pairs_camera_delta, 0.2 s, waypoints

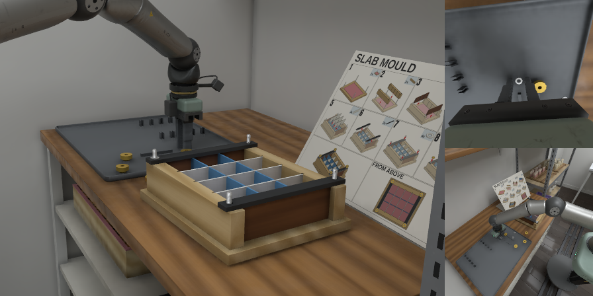R -94 -8 1350, -2 96 28, 48 26 -84, 25. Base. Camera 400, 2 -96 -29

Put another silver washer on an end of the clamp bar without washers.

position x=+0 y=+3 z=+1 | base forward=+0 left=+0 turn_left=+0.0
